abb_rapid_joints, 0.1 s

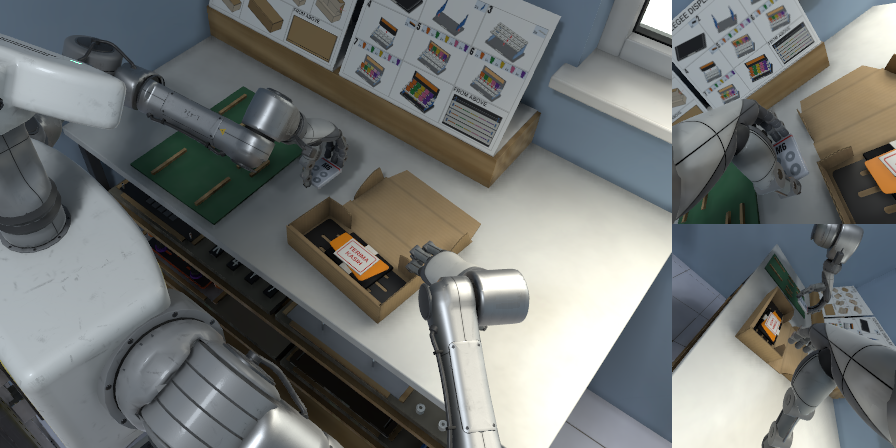R joints 21 49 -29 125 62 -64 -37, 557 -193 897, 34 1 -94, 11 99 5, 104, tips 7 -26 126, 25 129 124, 7 129 125, -12 129 121. L joints 46 53 -69 117 24 -73 86, 623 182 880, 1 -6 -100, -100 -8 0, 68, tips 11 -5 134, 25 -89 135, 7 -90 135, -11 -90 132. Torso joints 759. Base. Camera -24 -508 1854, 45 45 -77, 72 -69 1
T_ROB_R: MoveAbsJ [20.5,48.5,-28.9,125.0,61.8,-64.4,-37.2], vmax, fine, tool0;
T_ROB_R: g_MoveTo 103.7;
T_ROB_R: Set_thumb [6.9,-25.9,125.6];
T_ROB_R: Set_index [24.9,128.6,124.4];
T_ROB_R: Set_middle [6.8,129.0,124.5];
T_ROB_R: Set_ring [-11.7,129.0,120.8];
T_ROB_L: MoveAbsJ [46.5,53.1,-69.2,117.1,24.1,-72.7,86.3], vmax, fine, tool0;
T_ROB_L: g_MoveTo 68.1;
T_ROB_L: Set_thumb [11.1,-5.0,134.1];
T_ROB_L: Set_index [24.7,-89.0,135.4];
T_ROB_L: Set_middle [6.9,-89.7,135.0];
T_ROB_L: Set_ring [-11.2,-89.8,131.5];
Set_torso [758.9];
Set_base [0.0,0.0,0.0];

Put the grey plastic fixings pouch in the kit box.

T_ROB_R: MoveAbsJ [20.6,48.6,-28.9,125.1,61.9,-64.5,-37.2], vmax, fine, tool0;
T_ROB_R: Set_thumb [6.9,-26.7,124.7];
T_ROB_R: Set_index [24.8,128.9,124.3];
T_ROB_R: Set_middle [6.7,129.1,124.5];
T_ROB_R: Set_ring [-11.6,129.1,120.8];
T_ROB_L: MoveAbsJ [48.1,47.6,-70.8,118.6,23.3,-78.1,88.4], vmax, fine, tool0;
T_ROB_L: g_MoveTo 53.2;
T_ROB_L: Set_thumb [10.1,-16.0,134.1];
T_ROB_L: Set_index [24.8,-84.2,135.4];
T_ROB_L: Set_middle [6.8,-87.7,135.0];
T_ROB_L: Set_ring [-11.1,-88.8,131.4];
